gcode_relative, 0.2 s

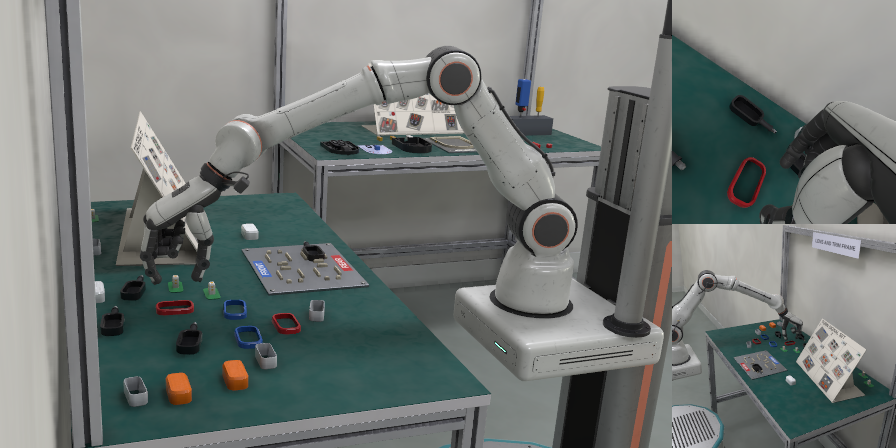R 775 -140 864, -2 -1 -100, 99 -10 -2, 34, tips 21 28 176, 21 105 178, 9 62 105, -14 57 94, -31 55 84. Base. Camera 966 1349 1459, -31 -90 -31, -95 31 4

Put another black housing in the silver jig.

G91 G1 X41.6 Y23.4 Z-0.4 A-0.1 B-0.1 C-0.7 S34.0
